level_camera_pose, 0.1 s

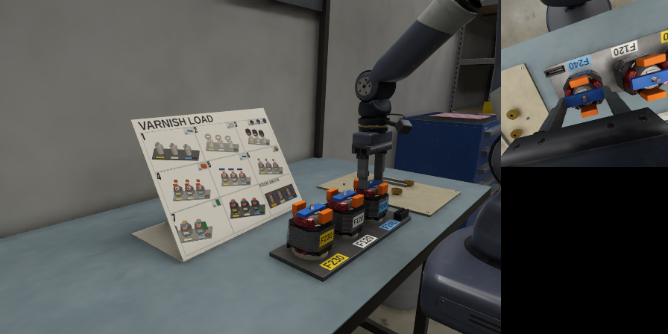R 290 234 780, 3 100 -4, -72 -1 -70, 69. Base. Camera 331, 0 25 97, 100 0 0
R573558445503600496428499430069 B500500500

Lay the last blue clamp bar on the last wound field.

R573559445503600496428499430080
